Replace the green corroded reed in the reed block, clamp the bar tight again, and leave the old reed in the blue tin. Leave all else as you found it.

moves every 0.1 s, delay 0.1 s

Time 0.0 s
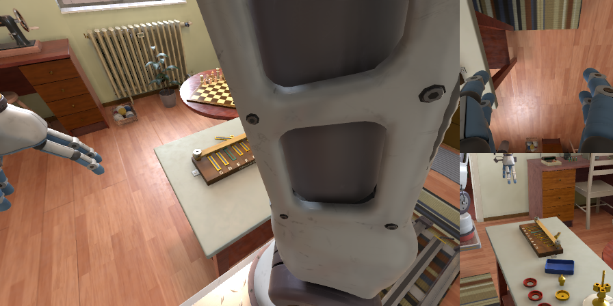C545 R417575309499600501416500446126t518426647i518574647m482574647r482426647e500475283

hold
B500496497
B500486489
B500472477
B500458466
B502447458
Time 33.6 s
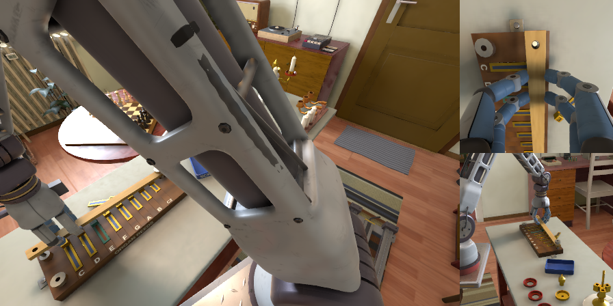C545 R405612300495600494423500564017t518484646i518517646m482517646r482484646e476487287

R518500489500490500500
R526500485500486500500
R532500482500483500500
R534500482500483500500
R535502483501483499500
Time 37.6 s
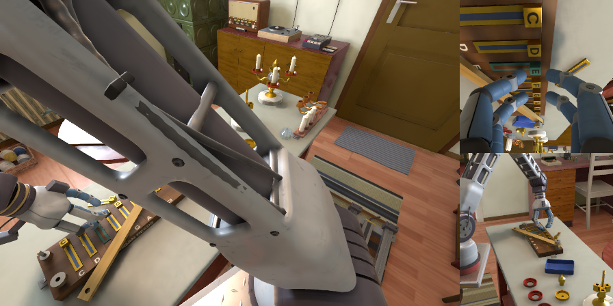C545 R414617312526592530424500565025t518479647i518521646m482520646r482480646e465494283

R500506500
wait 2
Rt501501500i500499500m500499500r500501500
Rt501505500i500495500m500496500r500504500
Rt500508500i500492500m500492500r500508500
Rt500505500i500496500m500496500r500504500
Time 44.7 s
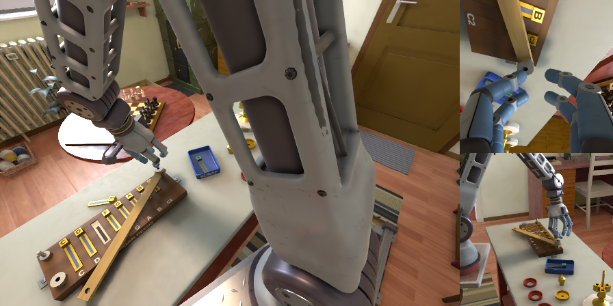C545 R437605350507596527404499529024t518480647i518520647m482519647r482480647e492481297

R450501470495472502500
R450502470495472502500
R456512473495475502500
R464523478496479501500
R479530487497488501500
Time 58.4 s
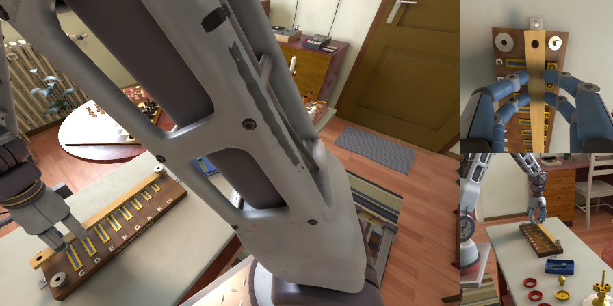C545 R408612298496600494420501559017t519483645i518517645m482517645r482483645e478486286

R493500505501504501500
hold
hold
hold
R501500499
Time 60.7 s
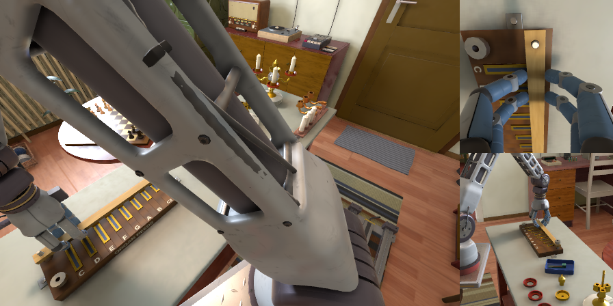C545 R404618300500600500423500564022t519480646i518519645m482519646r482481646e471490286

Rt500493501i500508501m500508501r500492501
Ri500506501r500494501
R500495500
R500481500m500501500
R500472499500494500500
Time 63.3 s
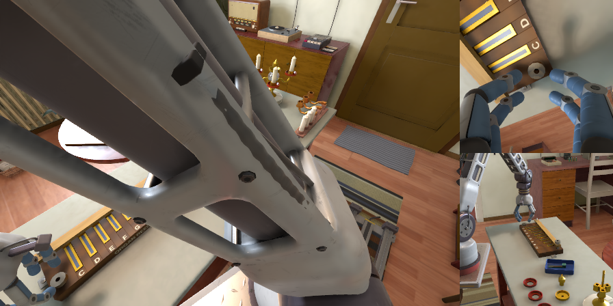C545 R406615275500600500540500409037t519473647i518527646m482527647r482473647e474487274

R500512500
R500513500
R500508500t500502500i500499500m500498500r500502500
R500505500t500505500i500495500m500495500r500506500
R500503500t500508500i500492500m500492500r500509500
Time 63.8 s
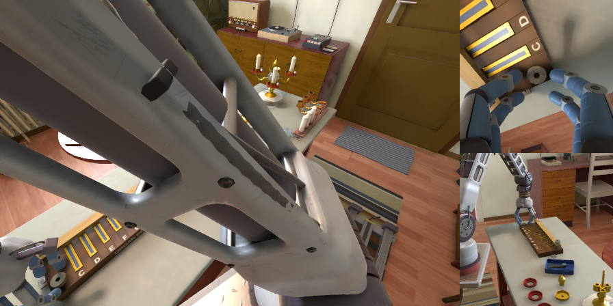C545 R406619275500600500541500409034t519475647i518525646m482525647r482475647e471489274

Rt500510500i500490500m500490500r500507500
Rt500507498i500490497m500490497r500510497
Rt500515493i500477490m500477490r500523490
Rt500524487i500465481m500468482r500534481
R500499500t500526486i500464479m500472483r500529482
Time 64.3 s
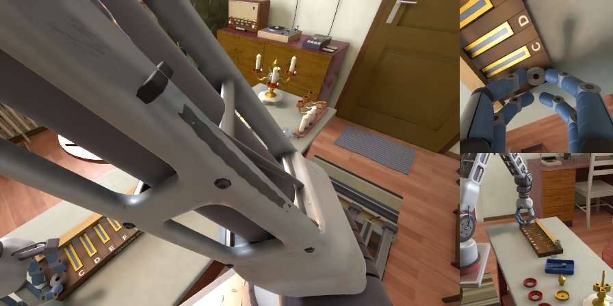C545 R406620275500600500541500409020t519482645i518518646m482505641r482495641e471489274

R500494500t500527487i500462479m500477486r500524486
R499487501m500477487
R495475504
R489467509
R475475519
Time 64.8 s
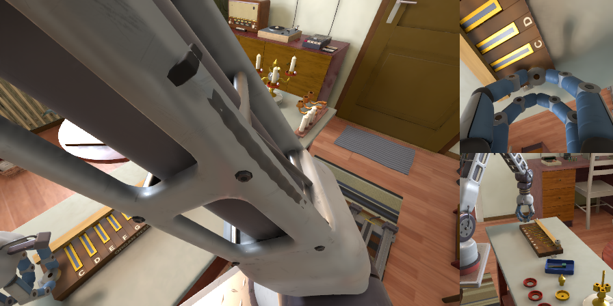C545 R404612276500600500541500409019t519483645i518518646m482505641r482495641e474487274

R464491527
R467504525
R477508518t499525488i500463480m500478487r500522486
R488507509
hold
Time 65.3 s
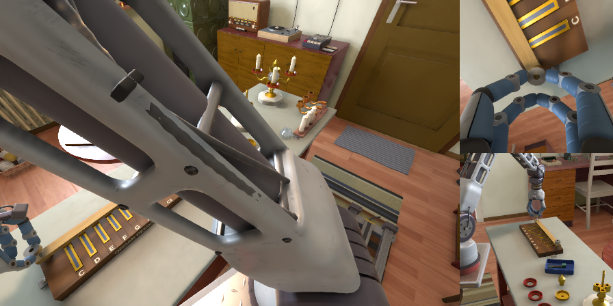C545 R390610287500600500541500409019t518483645i518518646m482505641r482495641e467493279

hold
hold
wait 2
R500502500t501525488i500464481m500479487r500522487
R500505500
R500507500
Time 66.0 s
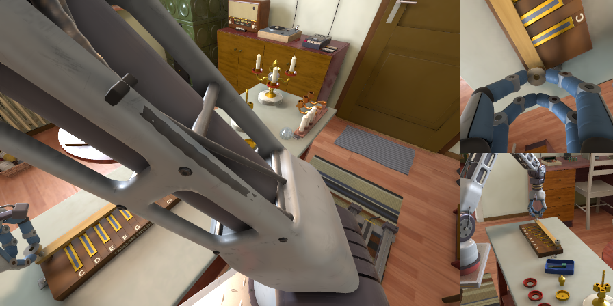C545 R390611287500600500541500409019t518483645i518518646m482505641r482495641e466493279

R500507500
R500505500
hold
hold
R499501504500524500500
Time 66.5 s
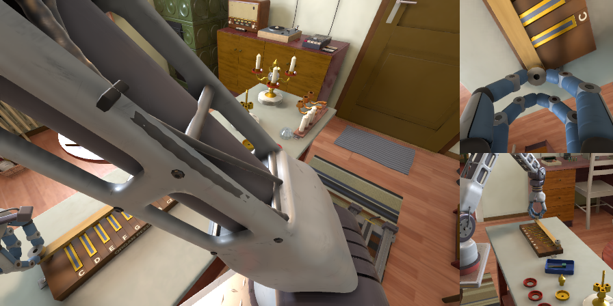C545 R390613287500600500541500409019t519483645i518519646m482505641r482495642e465494279

R499501507500549500500
R500501509500562500500
R502501509500564500500
R504501509500564500500
R506501508500564500500
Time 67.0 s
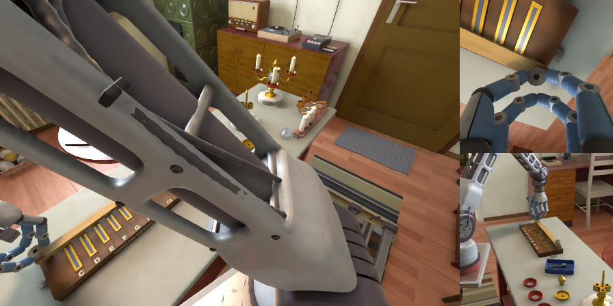C545 R391613291500600500456500410019t519483646i518518646m482505641r482495642e466494282

R507501506500564500500
R508501504501564499500t500524489i500465482m500479488r500521488
R509501502501564499500
R509501500501564500500t500519492i500473488m500484492r500516491
R509501498500565500500t500507497i500490497m500494497r500506497
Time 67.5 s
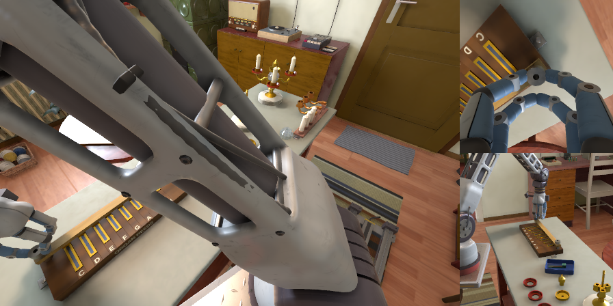C545 R395613293500600500400500500019t519483646i518518646m482505641r482495642e468492282

R508501496500564500500t500500499i500500501m500499500r500501500
R506501495501559500500t500500499i500501500m500500499r500499500
R505501494501551499500m500500499
R503501496500532500500t500501500i500501499m500500499r500500499
R501501498500513500500t500498500i500503500m500502500r500498500
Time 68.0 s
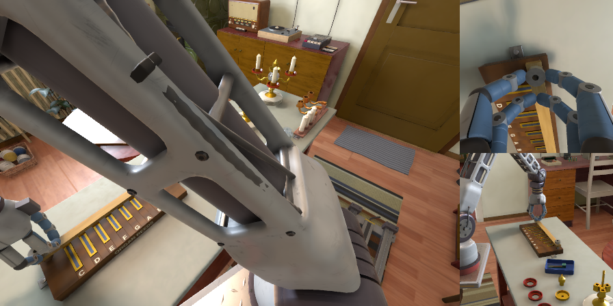C545 R398613291500600500446500584023t519480646i518520646m482507642r482493642e470490281

Rt500494500i500507500m500510502r500490501
Rt500492500i500507500m500514503r500486503
Rt500495501i500504501m500514504r500486504
R499499500501498499500t500499501i500501501m500510503r500490503
R497497501505481494500t500502501i500499501
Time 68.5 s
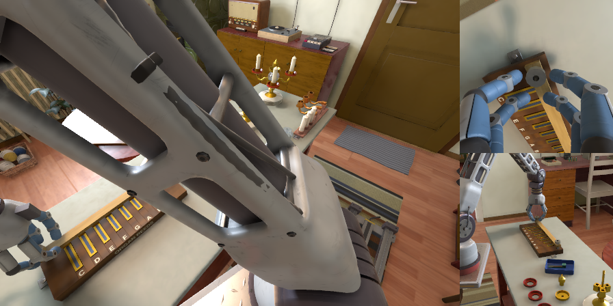C545 R398614291500600500450500587037t519473646i518526646m482519645r482481645e470490281

R495496502510461488500i500499500m500503501
R494496501516450486500t500501500r500498500
R493496500519448488500
R489497498521448492500
R484498497521450495500
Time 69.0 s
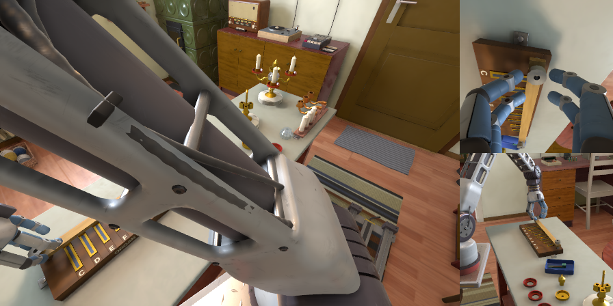C545 R396612292510596525408499540035t519475647i518526647m482525647r482475646e465494275

R483498489515466498500
R484500483
R481500485501498501500t500505499
R479501493t500510498
R483501507t499511498
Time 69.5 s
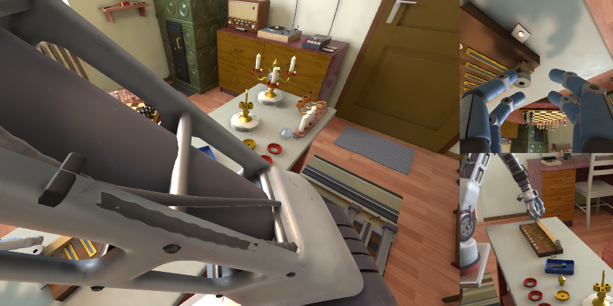C545 R387611286497589546400501491042t519467648i518526647m482525647r482475646e462497265

R489501519t499511498
R501501523t499503499
R509500522t500498500
R517500516t500495501
R520502507t500492502
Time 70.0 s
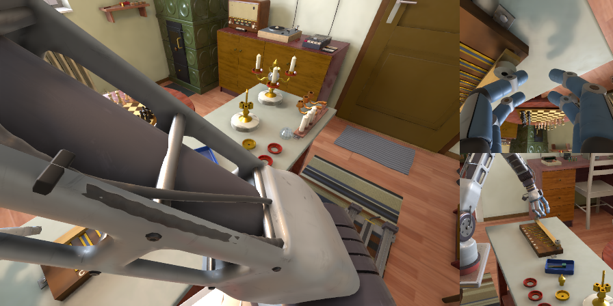C545 R385611295496589546400500492028t518482644i518526647m482525647r482475646e462496270

R518502494t500490503
R511501483t501489503
R501501476t501493502
R492501475
R484501482t501504500
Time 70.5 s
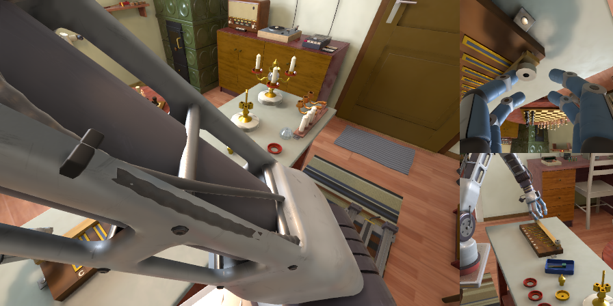C545 R390611290496588546400500492044t518465648i518526647m482525647r482475646e464495266

R480500492t501508499
R483500506t500510498
R489501517t499513498
R499501525t499512498
R509500525t499504499
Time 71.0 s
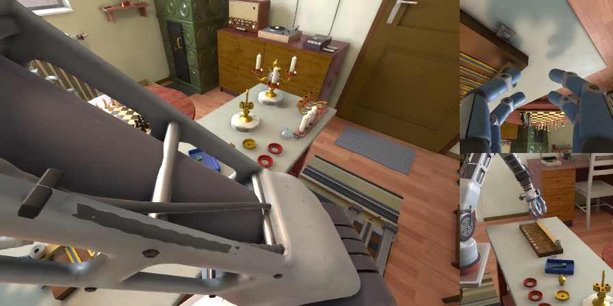C545 R383611289497589546400500493034t520475646i518526647m482525647r482475646e460498267

R517500517t499499500
R520501507t498495501
R518501494t499492502
R512501483t500489503
R502502476t501490503
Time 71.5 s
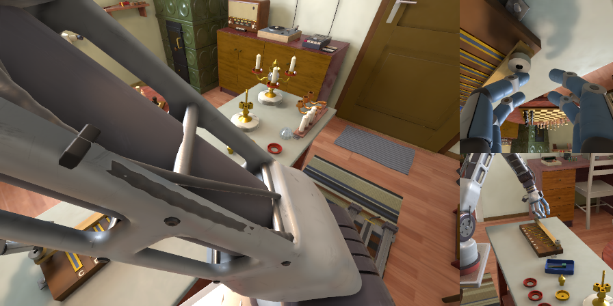C545 R390611295496588546400500492031t517478646i518526647m482525647r482475646e465494269

R491502473t501497501
R483501482
R480501492t501509499
R483501506t501512498
R489501517t500514497
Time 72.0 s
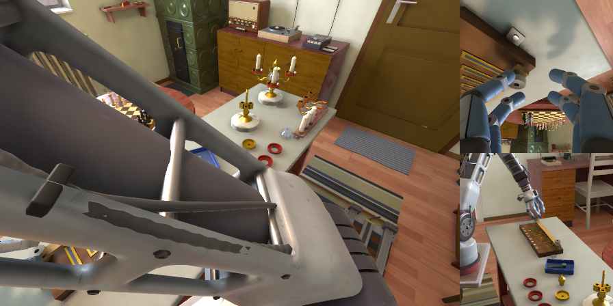C545 R386611287497589546400500492046t519463648i518526647m482525647r482475646e462497265

R499501526t499513497
R509500525t499505499
R516500517t499500501
R520502507t499495502
R517501494t499492503
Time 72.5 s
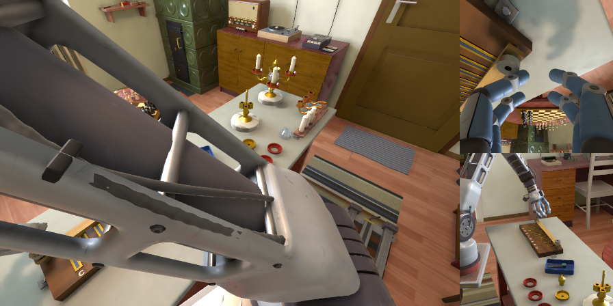C545 R387611296496589546400500492024t518485644i518526647m482525647r482475646e463495270

R512502484499499499500t500489503
R507503485494487498500t501490502
R505503492487473497500
R503501500484465496500
R501501502485465495500t501502500
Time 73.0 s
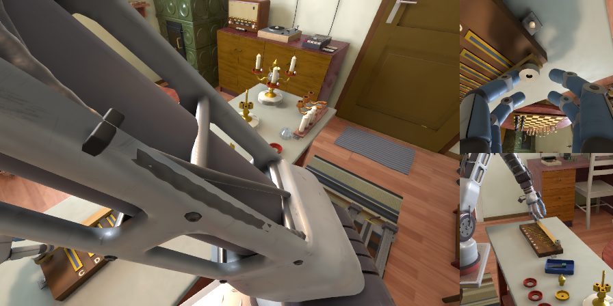C545 R392612292491592538404501473038t518472647i518526647m482525647r482475646e468492271

R499502501487467493500t500502500
R498502500487467491500
R496503499488464488500
R495502497489461487500
R495502497492468489500
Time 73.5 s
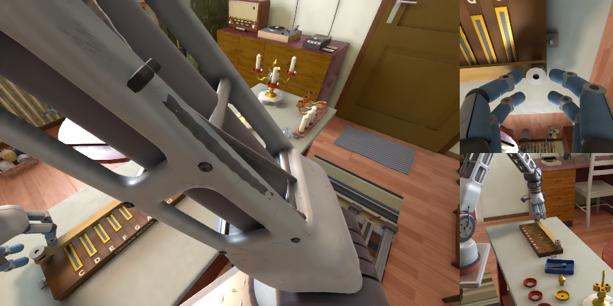C545 R391613291493600506442501418036t518474647i518526647m482525647r482475646e467492280

R498501498496483495500
hold
hold
hold
R499499498500484500500t500505499i500497500m500497500r500503500
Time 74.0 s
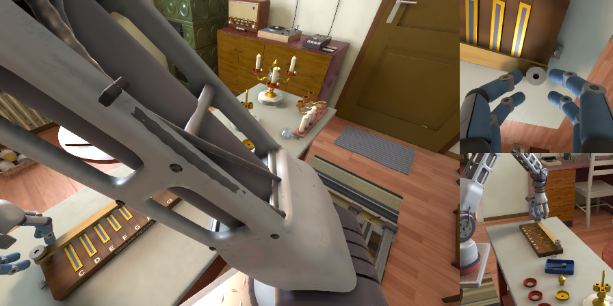C545 R390614290499600500462500408036t518474647i518526647m482525647r482475646e465494281

R498499496500471500500t500508499i500493500m500495500r500506500
R499499496500476500500t500506500i500490500m500495500r500509500
Rt500504500i500495500m500495500r500504500
Rt500499500i500500499m500495500r500504500
Rt500501500i500498499m500498500r500501500
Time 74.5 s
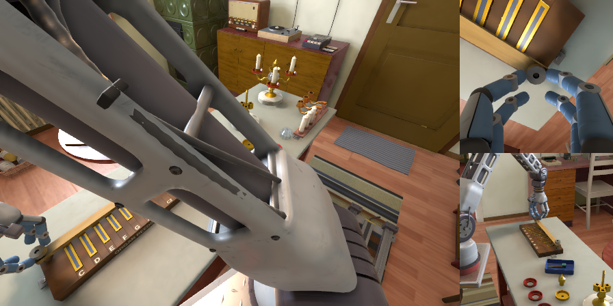C545 R390614289499600500490500401024t518480647i518520647m482519647r482482646e465494281

R500500501500501499500t500514495i500479492m500482493r500518493
R500500501500506499500t500527487i500462480m500467481r500534481
R501500502500514500500t500535479i500452467m500459470r500542470
R502499505500531500500t500533480i500453468m500469477r500531477
R503499507500547500500t500534481i500453468m500469478r500531478
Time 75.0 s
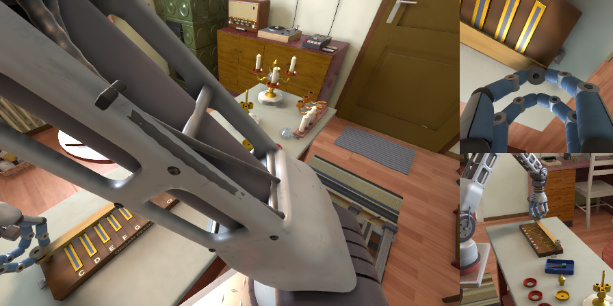C545 R390614290500600500480500402019t518482646i518518646m482505641r482495641e465494281

R505499507500557500500
R506499506501559500500
R507499504501559499500
R508499503500558499500
R509499501500559500500
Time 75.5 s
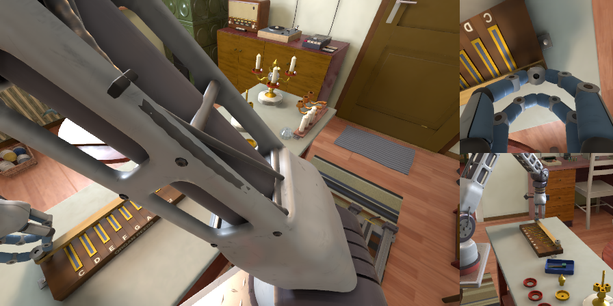C545 R393614293500600500405500468019t518483646i518518646m482505641r482496641e467493282

R509499499500559500500
R508499497501559499500
R507499495500559499500
R506499494500559500500
R505499493500559500500
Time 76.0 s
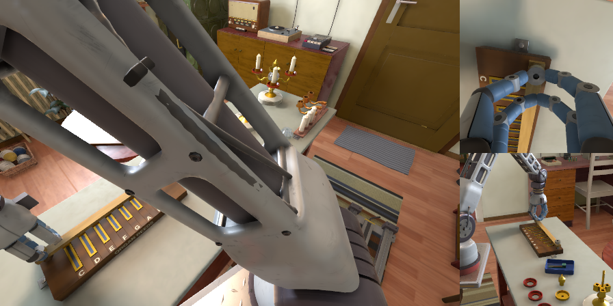C545 R397614292500600500418500558019t517483646i518518646m482505641r482496641e469491282

R503499491500559500500
R501499491500559500500
R499499491501559500500
R497499491501557499500
R497499493500545500500
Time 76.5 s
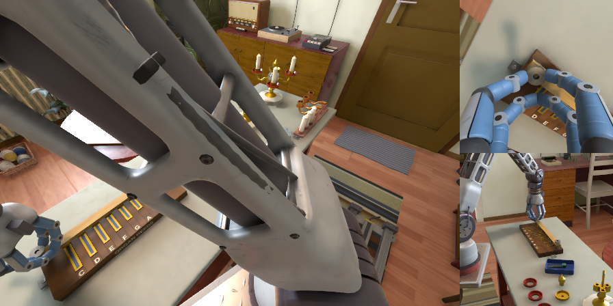C545 R399614288500600501519499598019t517483646i518518646m482505641r482496641e470490279

R497499496500531500500
R498499498500516500500
hold
Rt502533481i499453467
Ri499453467
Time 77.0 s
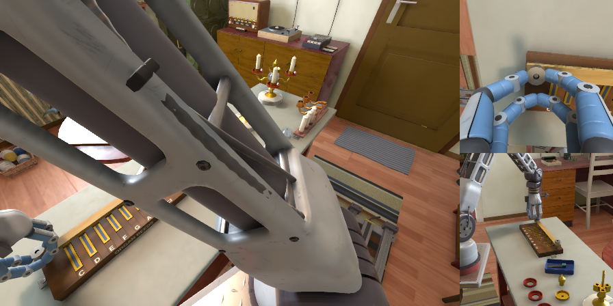C545 R398614286501600500555499584019t517483646i518518646m482505641r482496641e470490279

R499499500500503501500t501533481i499453467
R497499498500518501500i499453467
R495499497500535500500i499453467
R493499496501544500500i499453467
R493499497501544500500i499453467
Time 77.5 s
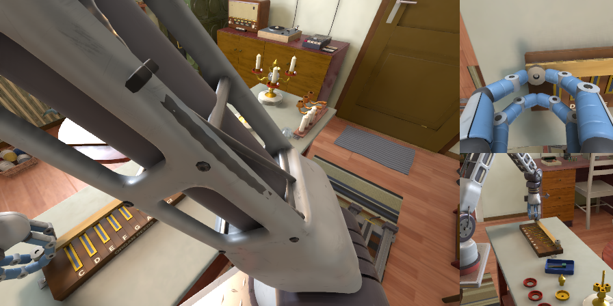C545 R397614285501600500579500562019t518483646i518518646m482505641r482496641e469491278

R495499498500529500500i499452467
R497499500500512500500i499452467
Ri499452467
Ri498453467
Rt501525488i499462479m500475485r500524485
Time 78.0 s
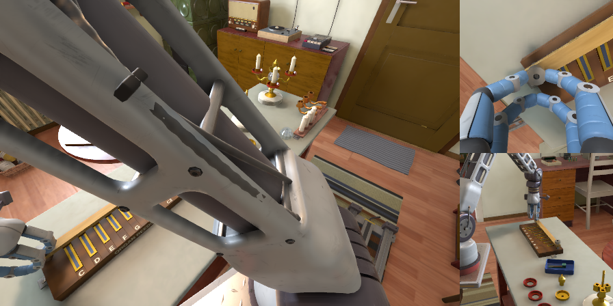C545 R396614284501600500595499533019t517483646i518518646m482505641r482496641e468491278

R499498500t500509497i499485495m500491496r500509496
R499497500t500499500i500500501m500499500r500501500
Ri500500499m500500499r500500499
Ri500500499m500500499r500500499
Rt500499500m500500499r500500499
Rt500497500i500501499m500502500r500498500
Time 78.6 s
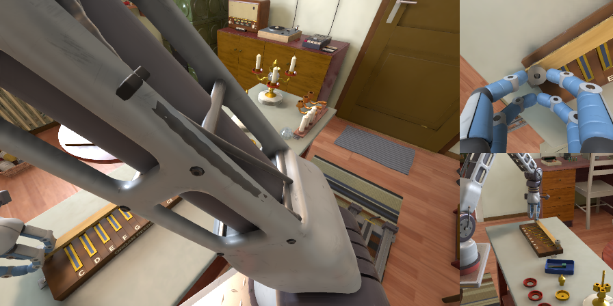C545 R396613284500600500595500532025t517481646i518522647m482508642r482493641e469491278

Rt501496500m500506502r500494502
R502492503500498500500i500501500m500506502r500493502
R505481507499495500500t501496500i500503500m500511503r500488503
R513478520497486499500m500511503r500488503
R524487537494474497500m500510503r500490503
R531496549493466495500m500507502r500493502
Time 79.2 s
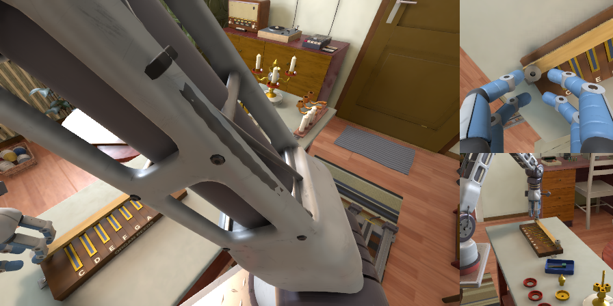C545 R399607290501600498589500545033t518475646i518525646m482520645r482480645e474487283

R533499552493463495500t500500501
R531499551494462494500
R529499551495462493500
R527499550496462492500m500501500
R527499549497462492500r500499500
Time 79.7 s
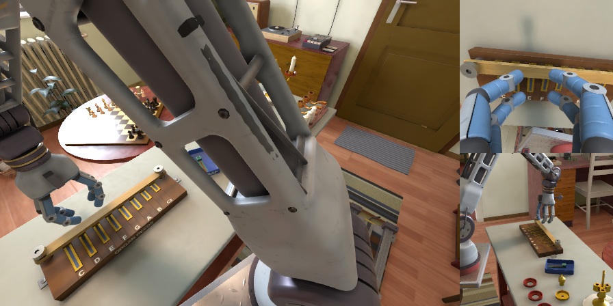C545 R416606316516598492543500590034t518475647i518525646m482525647r482475646e476488295

R525499548498462492500
R525500546500462491500
R524499545501463491500
R523499543502463492500
R523499542503462492500
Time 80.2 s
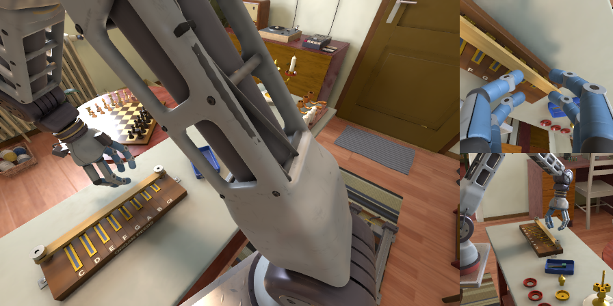C545 R428605339531595505484500599034t518475647i518525646m482525647r482475646e477490301

R524499540504462492500
R522502535505466493500
R518505528505471495500
R512512518503481497500
R506517508502491499500
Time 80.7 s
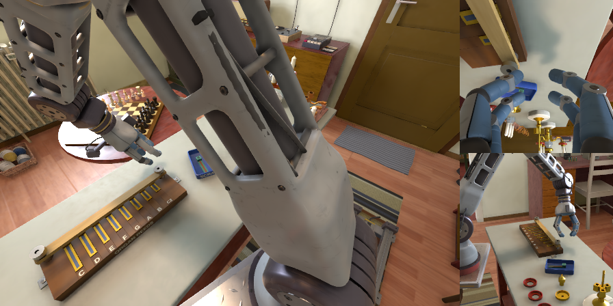C545 R439606359532589531430500572034t518475647i518525646m482526647r482475646e481488303

R505516500
R510509496
R514503494
R518501491t500497500
R513501486t501492501
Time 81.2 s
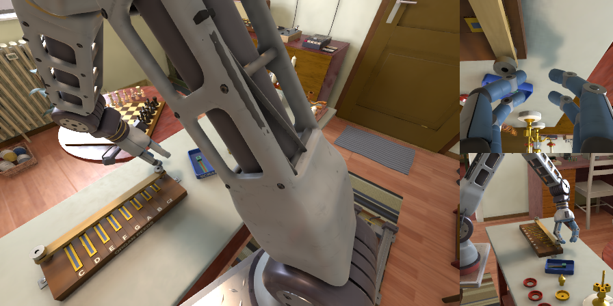C545 R444611360530589535425500566028t518481645i518525646m482525647r482475646e481488304

R503501481t501490502
R490501481t501492501
R479500485
R475500494t501502500
R477500504t501507499
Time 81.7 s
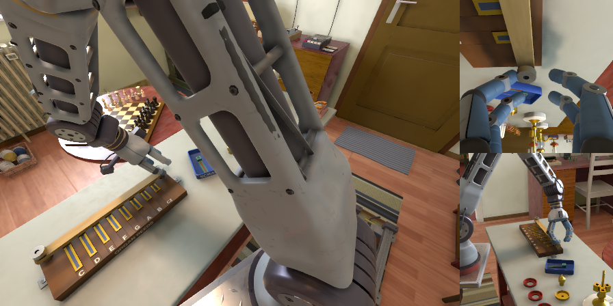C545 R442612352530588535424500565044t518465647i518525646m482525647r482475646e480488300

R486500513t501510499
R498500519t500511499
R512501519t499512498
R522501514t499506499
R524500504t499500500
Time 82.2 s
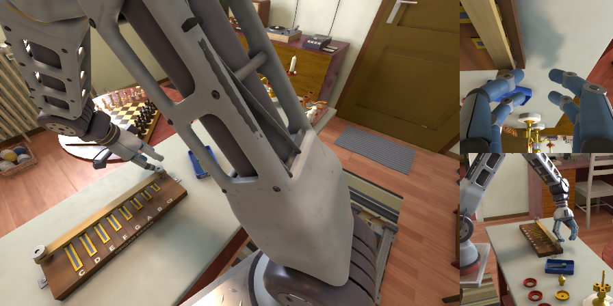C545 R440612358530589535425500566030t520479646i518525646m482525647r482475646e479489303

R522501494t499495502
R512501486t498491503
R500501480t499487504
R495502482496490502500t500487503
R497502489489474507500t501493501
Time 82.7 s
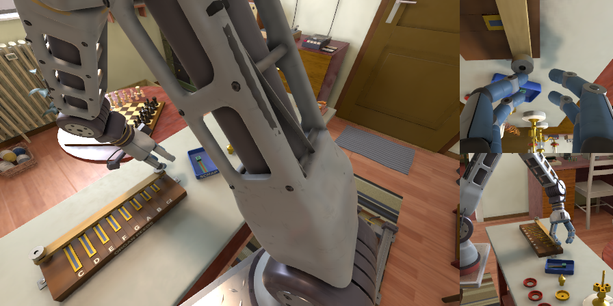C545 R447612355530589535424500565036t516473648i518525646m482525647r482475646e483486301

R502501497485463509500t501499500
R502501500485464507500t501502499
R499501501486468504500t501504499
R499501502486470503500
R497501502486469501500
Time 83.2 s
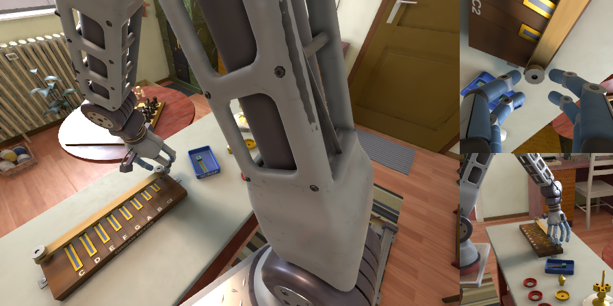C545 R446613353503598521401501512036t518473647i518525646m482526647r482475646e495481302

R496502502486467499500
R495503501486467498500
R496502501489476499500
R497501501495488499500
R499500500
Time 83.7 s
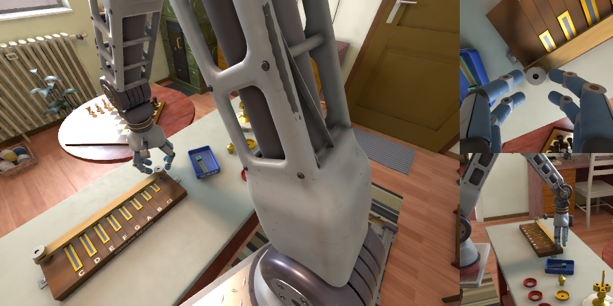C545 R444614353499600501406500466035t518474647i518525646m482526647r482475646e494483308

hold
Rt500501500m500499500
R500500500500498500500t500505500i500496500m500496500r500504500
R500499499500495500500t500508500i500493500m500492500r500507500
R500499500500495500500t500505500i500490500m500495500r500510500
